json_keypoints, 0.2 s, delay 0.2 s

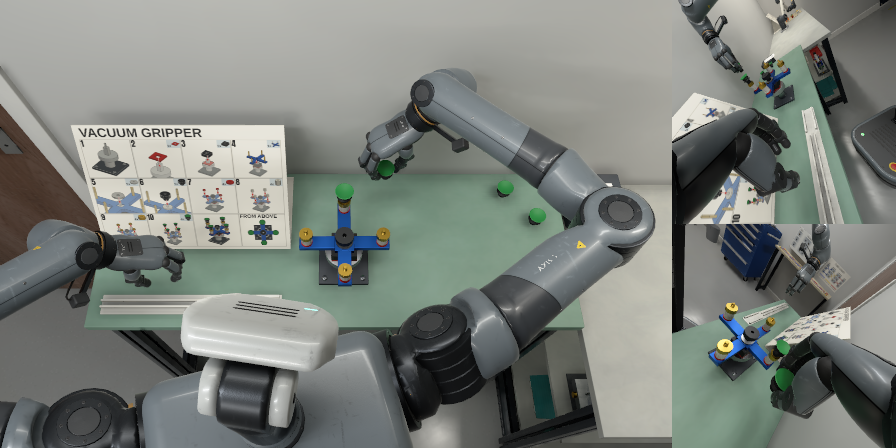R 506 -295 210, 1 0 -100, 2 100 0, 23, tips 17 27 123, 25 67 125, 6 66 124, -13 41 60. L 415 184 152, -1 0 -100, -9 100 0, 36, tips 17 -20 124, 26 -72 124, 6 -73 124, -13 -41 67. Camera -40 -46 1141, 43 -12 -89, -25 -97 0
{"right": {"points": [504.4, -294.1, 330.0, 505.3, -316.2, 210.1, 506.3, -273.2, 209.9], "thumb": [16.6, 27.0, 123.0], "index": [25.3, 67.1, 124.6], "middle": [5.6, 65.9, 124.4], "ring": [-13.4, 41.4, 59.9]}, "left": {"points": [416.8, 184.4, 272.3, 412.8, 212.0, 152.3, 418.1, 156.7, 152.3], "thumb": [17.2, -20.4, 124.0], "index": [25.8, -72.3, 124.4], "middle": [5.6, -72.7, 124.5], "ring": [-13.1, -40.5, 66.5]}}

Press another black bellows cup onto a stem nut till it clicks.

{"right": {"points": [462.6, -182.0, 365.6, 466.0, -196.1, 245.6, 461.3, -168.3, 245.5], "thumb": [17.1, 31.2, 122.2], "index": [25.5, 64.6, 124.1], "middle": [5.6, 63.3, 123.5], "ring": [-13.2, 41.0, 60.3]}, "left": {"points": [416.6, 184.6, 272.3, 412.7, 212.2, 152.3, 417.9, 156.9, 152.3], "thumb": [17.1, -20.0, 124.0], "index": [26.0, -72.2, 124.4], "middle": [5.6, -73.4, 124.4], "ring": [-13.3, -40.7, 66.2]}}
